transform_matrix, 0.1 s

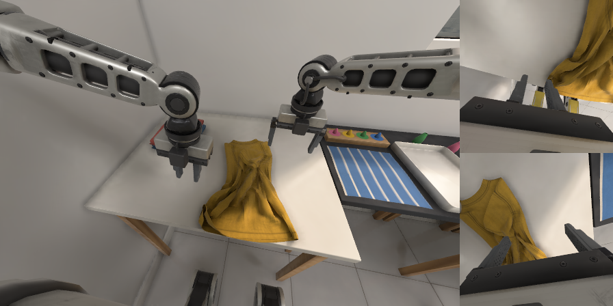R 502 -110 122, 5 0 -100, -11 -99 0, 110. L 341 160 122, -4 12 -99, -2 -99 -12, 35. Base. Camera 120 14 438, 70 12 -70, 17 -99 0
right matrix: 0.992 -0.112 0.052 0.502 -0.111 -0.994 -0.005 -0.110 0.052 -0.001 -0.999 0.122; gripper: 0.110
left matrix: 0.999 -0.018 -0.044 0.341 -0.013 -0.993 0.119 0.160 -0.046 -0.119 -0.992 0.122; gripper: 0.035
base: 0.000 0.000 0.000

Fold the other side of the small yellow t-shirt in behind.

right matrix: 0.992 -0.112 0.051 0.503 -0.112 -0.994 -0.004 -0.110 0.052 -0.001 -0.999 0.122
left matrix: 0.999 -0.019 -0.045 0.341 -0.014 -0.993 0.120 0.160 -0.047 -0.119 -0.992 0.121
base: 0.003 0.000 0.000
